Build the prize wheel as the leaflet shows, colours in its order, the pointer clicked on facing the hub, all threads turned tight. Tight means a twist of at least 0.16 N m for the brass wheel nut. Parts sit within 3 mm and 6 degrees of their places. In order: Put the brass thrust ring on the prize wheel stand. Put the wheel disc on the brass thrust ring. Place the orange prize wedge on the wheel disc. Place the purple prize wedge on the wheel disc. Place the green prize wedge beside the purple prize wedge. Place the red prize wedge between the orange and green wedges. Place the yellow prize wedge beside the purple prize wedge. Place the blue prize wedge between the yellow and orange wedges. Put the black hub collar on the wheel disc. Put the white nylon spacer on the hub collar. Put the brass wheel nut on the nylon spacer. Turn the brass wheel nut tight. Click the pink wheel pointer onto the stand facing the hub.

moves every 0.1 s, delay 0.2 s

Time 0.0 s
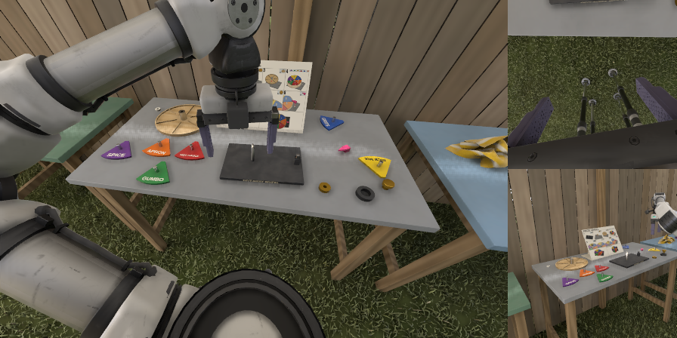C547 R492564322500600500600500508110e422535274

hold
B503502501
B512506504
B523511509
B534517513
B543522516
B550526518
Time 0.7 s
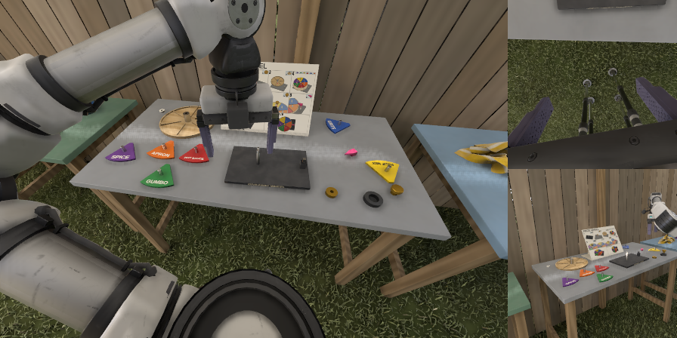C547 R492564322499600500600500508110e422535275

B555528520
B557529521
B556528521
B553527520
B547524518
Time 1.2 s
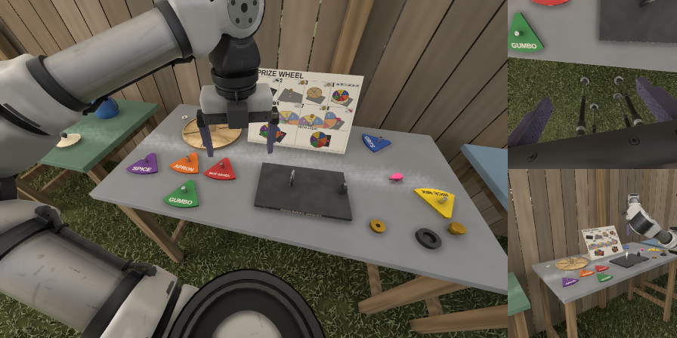C547 R492564322500600500600500508110e425535272

B540520515
B530515512
B520510508
B508505503
hold
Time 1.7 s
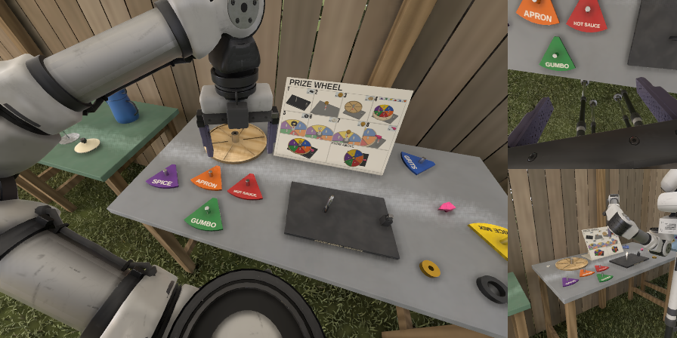C547 R492564322500600500600500508110e423535273

hold
hold
hold
hold
hold
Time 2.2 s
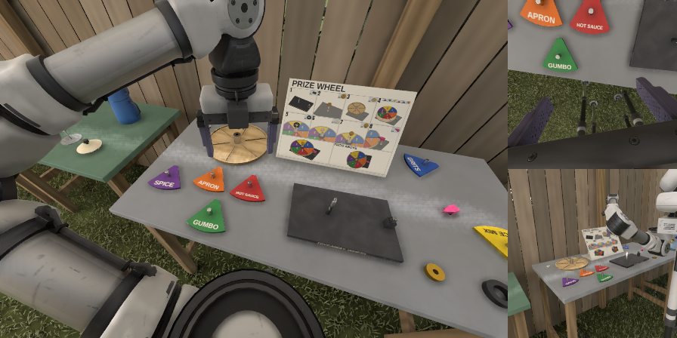C547 R492564322500600500600500508110e422535274

R509503500500500500460
R519508501500500500460
R534513502500500500460
R545517502e519499538
R551521500500501500463e523503545
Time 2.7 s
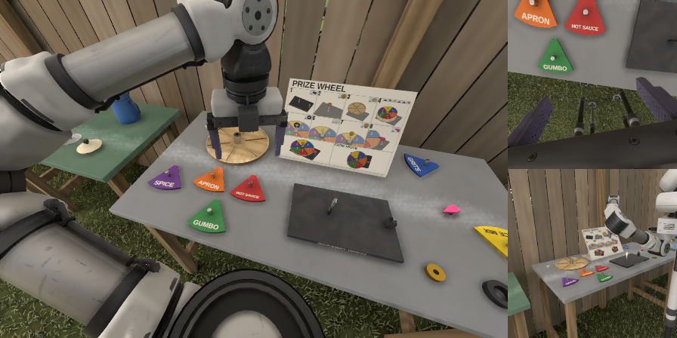C547 R498566323500600500600500508104e424534277

R552522499e528507549
R553521497e532511551
R553521495e536511548
R552522493e539513545
R552522491e543512541
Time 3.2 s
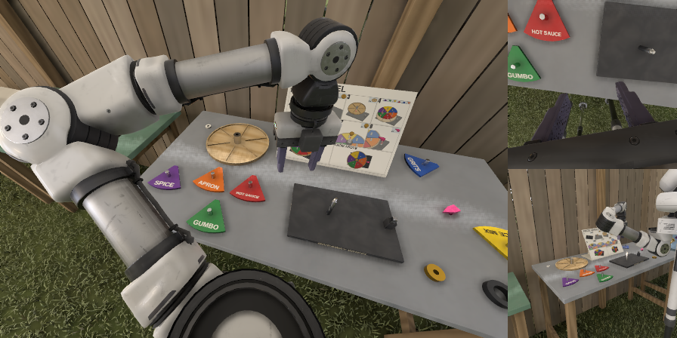C547 R526578322499600500600501507060e438536301

R551522489e545507534
R551521488500501499500e548513533
R550521486e550512529
R550523485
R549522483
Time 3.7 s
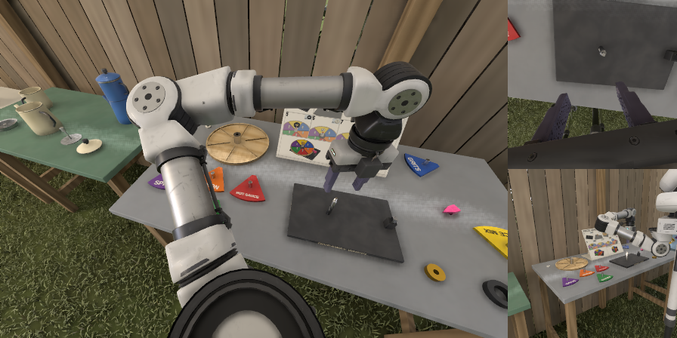C547 R554589317499600500600501506060e462541322

R548521480e554516518
R548521479e555519515
R547523477e555513508
R546522476
R545521474500501499500
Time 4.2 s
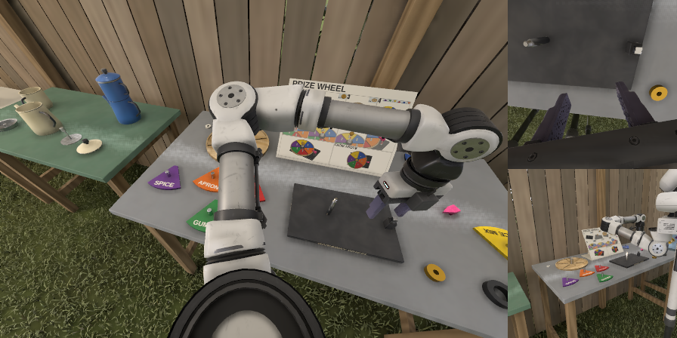C547 R580601307500600500600500507060e491547332

R544521473
R543521471
R541520470
R539519471
R530515477501501500500
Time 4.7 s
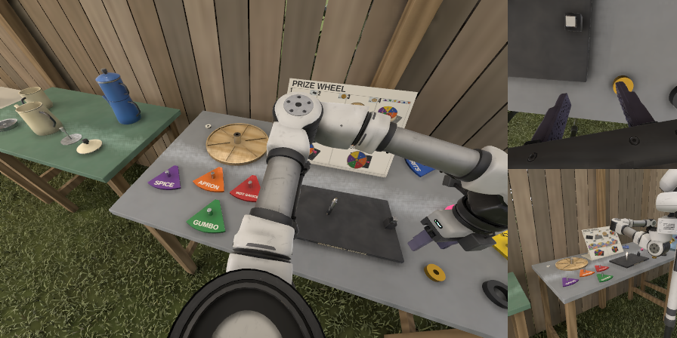C547 R604613292500600500600500506060e520551331

R519510485
R509504492500500499500
hold
hold
hold
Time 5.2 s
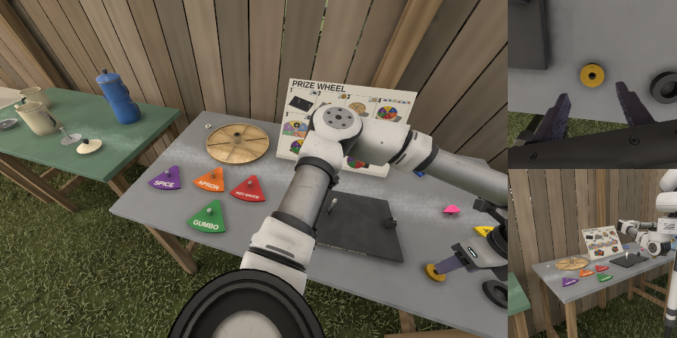C547 R616619283500600500600500505060e537555325

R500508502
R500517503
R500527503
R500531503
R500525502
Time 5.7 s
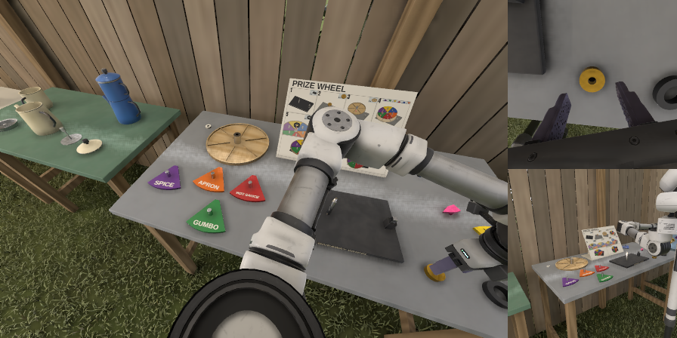C547 R616624283500600500600500505060e537556326

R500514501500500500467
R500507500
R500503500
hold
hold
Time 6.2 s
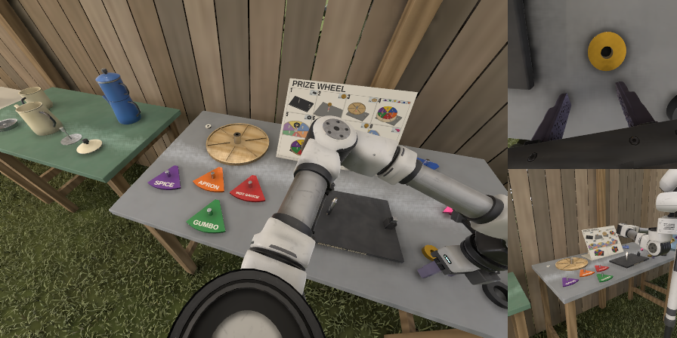C547 R616633284500600500600500505055e538562327

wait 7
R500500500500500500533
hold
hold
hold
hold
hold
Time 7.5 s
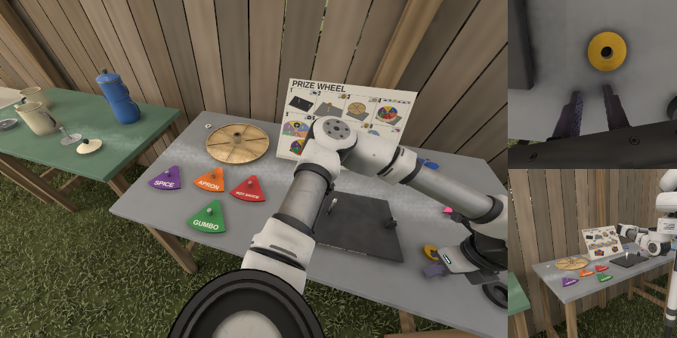C547 R616633284500600500600500505029e538562326

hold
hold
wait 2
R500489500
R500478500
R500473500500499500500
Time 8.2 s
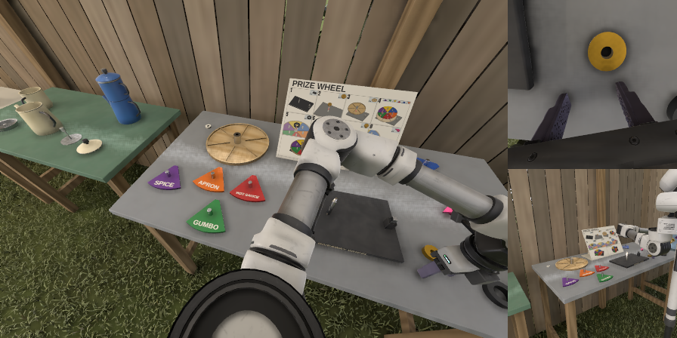C547 R616633284500600500600500505060e538562326

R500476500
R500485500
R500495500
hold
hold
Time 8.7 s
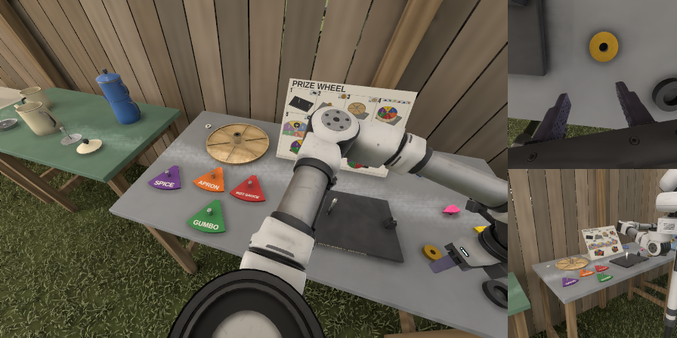C547 R616622284500600500600500506060e537556326

R506504512500501500500
R512509524500502500500
R514517529500503500500
R513523527500503500500
R508522517
R503517506500500500467
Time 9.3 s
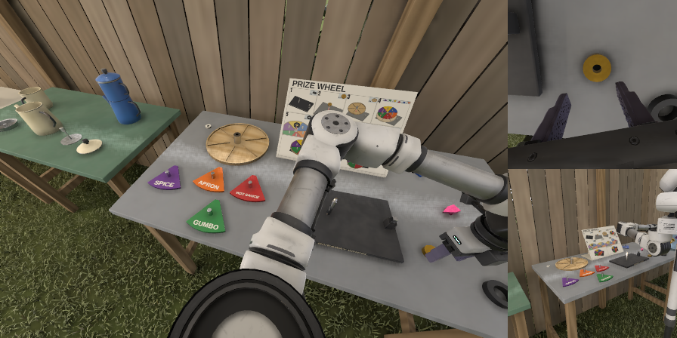C547 R621627294500600500600500503060e538561326

R501510500
R500504499
hold
hold
hold
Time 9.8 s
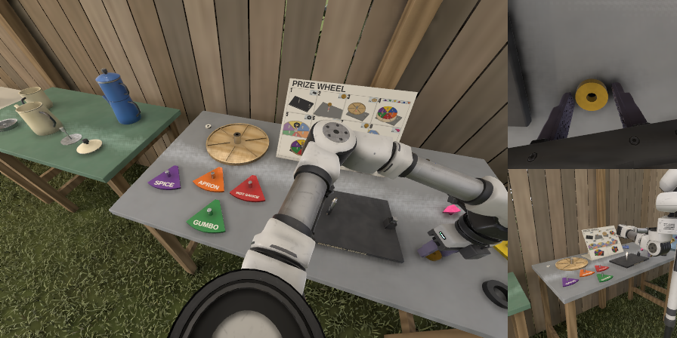C547 R622634297500600500600500502038e538564327

hold
hold
R498490501
R495478503
R485466509
R475459516
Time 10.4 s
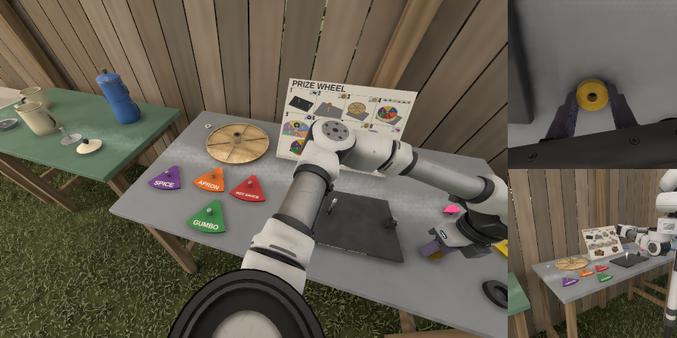C547 R622631297500600500600500502038e538563327

R465460521
R459467524
R454476527
R450483528
R448486529
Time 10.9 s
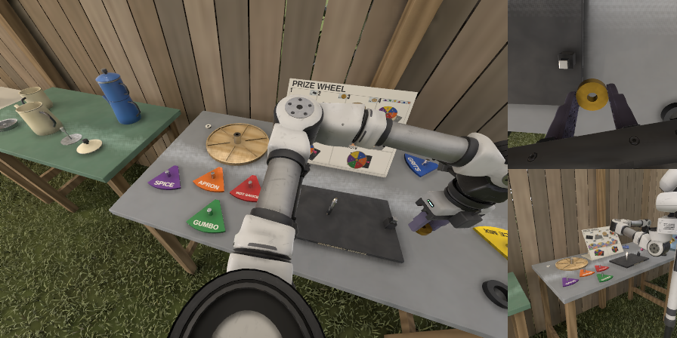C547 R605612307500600500600500502038e521553331

R448487530
R449488530
R449489530
R449492529
R453496527
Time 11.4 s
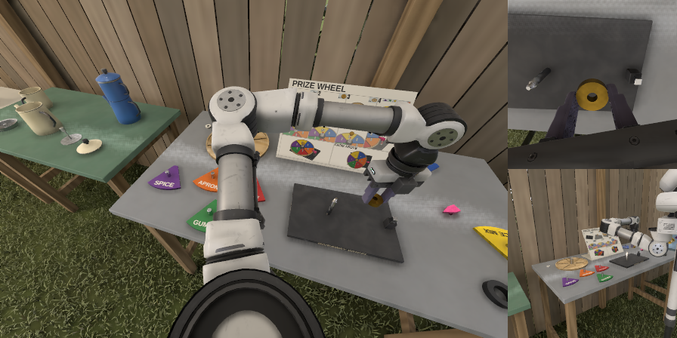C547 R577605323500600500600500502038e490550333

R465500521
R479503513
R491503506
R497501502500500500500
R500500500
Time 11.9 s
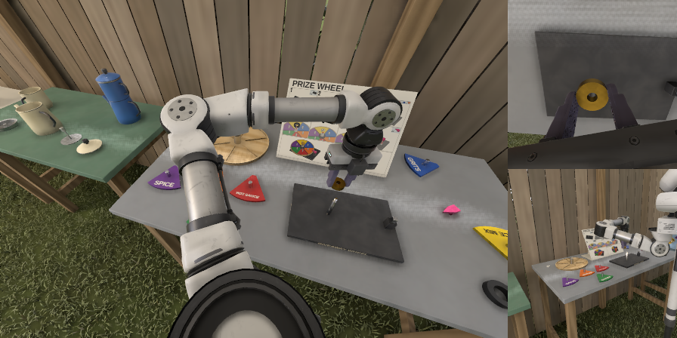C547 R558604333500600500600500502038e469552329

hold
hold
hold
R500502493
R499505486
R499509482
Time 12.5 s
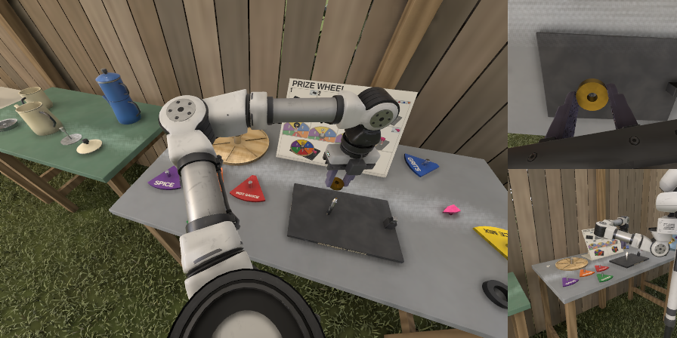C547 R558604333500600500600500502038e468552329

R499512481
R500514487
R500514495
R500511499
R500508500
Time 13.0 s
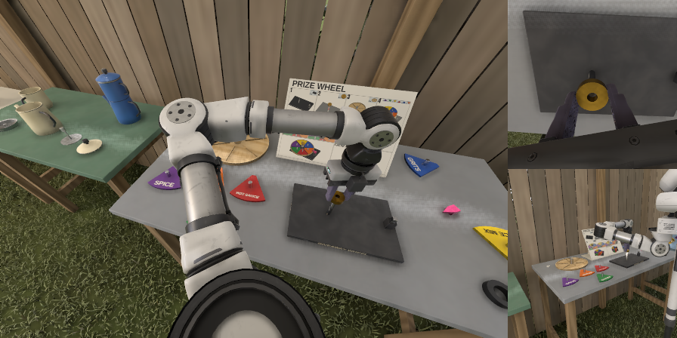C547 R557610325500600500600500502038e468554329

R500504500
hold
hold
R500505500
R500513500
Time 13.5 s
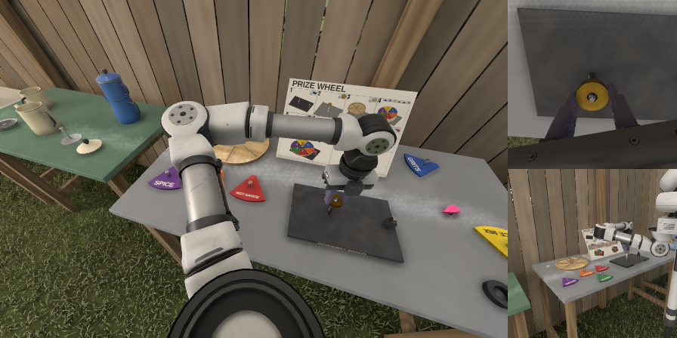C547 R557613325500600500600500502038e468555329

R500522500
R500528500
R500528499
R500524499
R500516500
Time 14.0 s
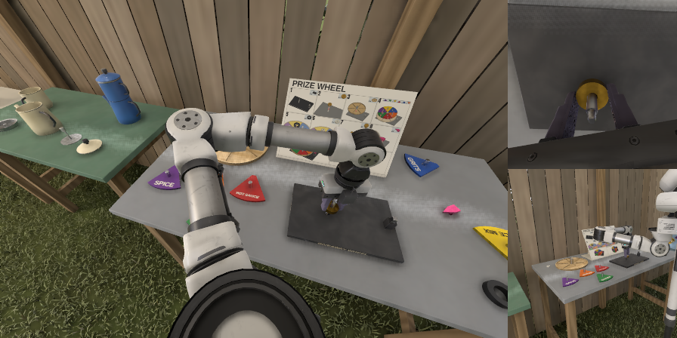C547 R557624325500600500600500502038e468559330

R500509500
hold
hold
R500501500500500500518
hold
hold
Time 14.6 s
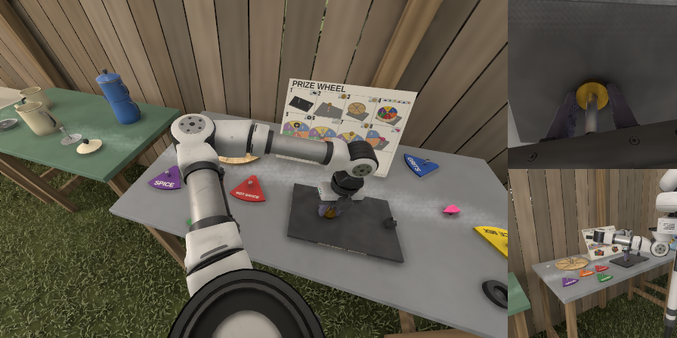C547 R557630325500600500600500502038e468563331

R500500500
hold
hold
hold
R500490500
R500479500
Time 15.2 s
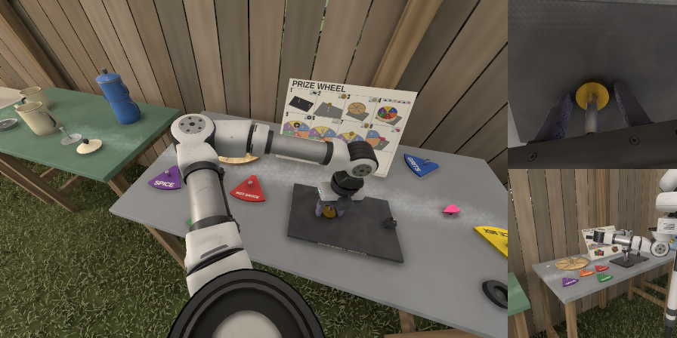C547 R557630325500600500600500502056e468563331

R500464500
R499453501500500500496
R495452506
R490460514500499500500
R480477526500497500500
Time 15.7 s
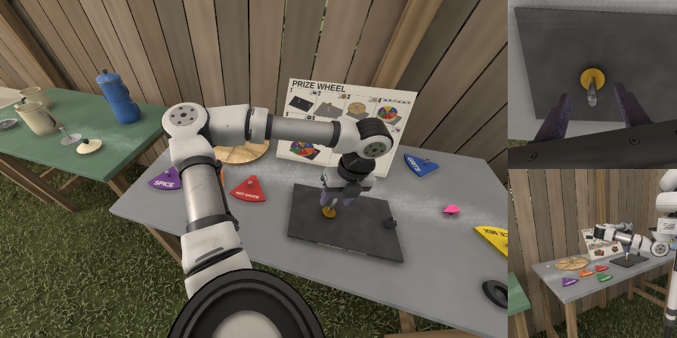C547 R557613326500600500600500502056e467556329

R471493537500496500500
R466503543500496500500
R464506544500496500500
R464506544500496501500
R464506544500496501500
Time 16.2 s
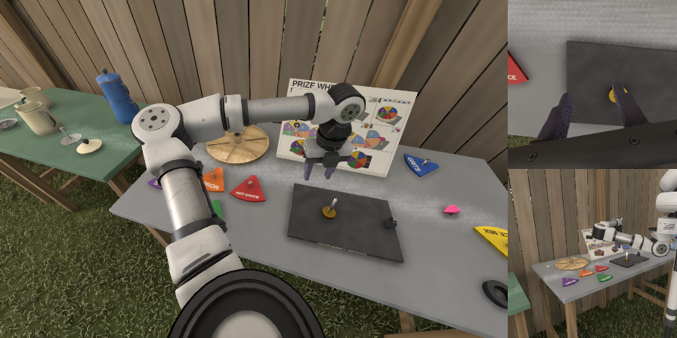C547 R543605343500600500600500508052e457554324

R464506545500496500500
R464506545501496500500
R464506544501496500500
R465506544501495501500
R464506545500495501500
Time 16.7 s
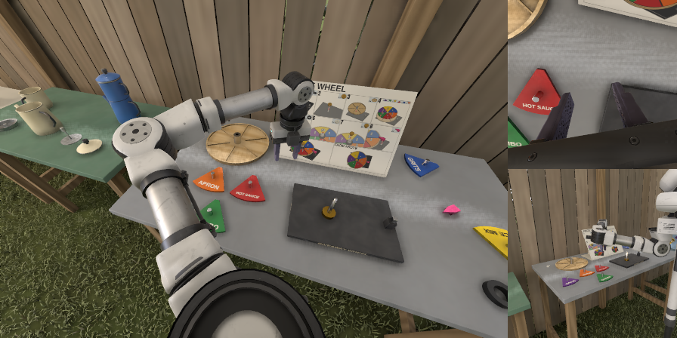C547 R524608367500600500599500515052e448558320

R464506545500496500500
R465506544501496500500
R465506544501496501500
R465505545501496501500
R465506545501496500500
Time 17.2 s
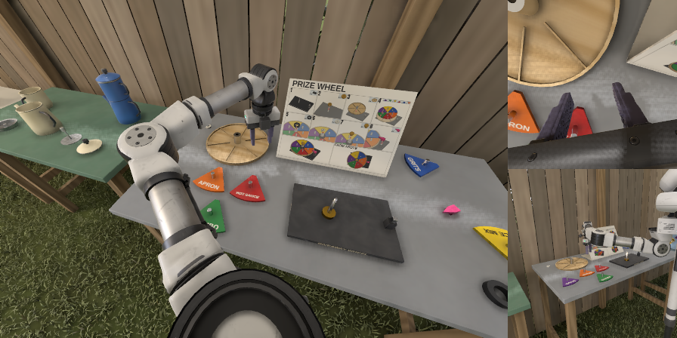C547 R504611391500600499597500523052e448562321

R466505544501496500500
R468505542501496501500
R475504532501497501500
R484502522501498501500
R493500511
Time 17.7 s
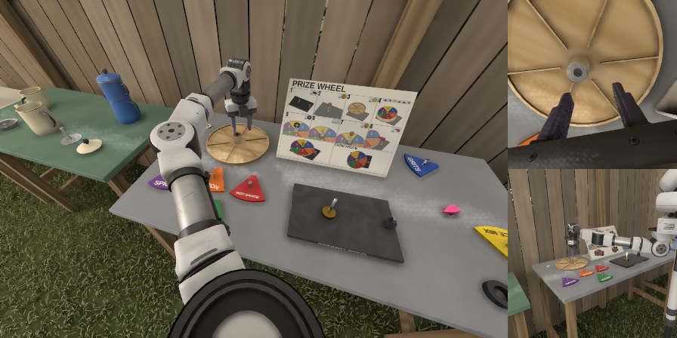C547 R485614414500600499595500531052e459564327

R499500504
hold
R501500500500500500500
hold
R500501500
R499508497
R498517495
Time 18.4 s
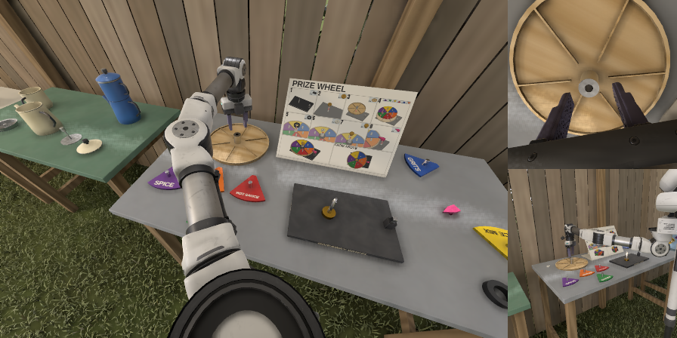C547 R482615418500600500595500532052e465565330

R497526496
R498529498
R499524499
R500514499500500500467
R500507499
